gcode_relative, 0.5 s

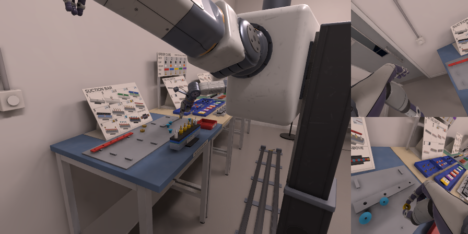R 620 -312 920, 19 17 -97, 69 -73 1, 5, tips 14 32 124, 16 59 126, 7 44 64, -10 41 57, -21 40 52. L 353 353 1378, 0 0 -100, -88 -48 0, 96, tips 15 12 123, 21 -106 124, 4 -106 125, -13 -107 122, -28 -104 102. Base. Camera -115 624 1257, 62 -74 -28, -77 -64 1

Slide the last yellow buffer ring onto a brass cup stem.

T1 G91 G1 X-87.1 Y57.8 Z44.5 A0.1 B0.4 C20.5 S0.0
T1 M100 (middle) 0.0 1.1 -1.3
T1 M100 (ring) -0.9 0.7 -0.6
T1 M100 (little) -0.5 1.3 0.0
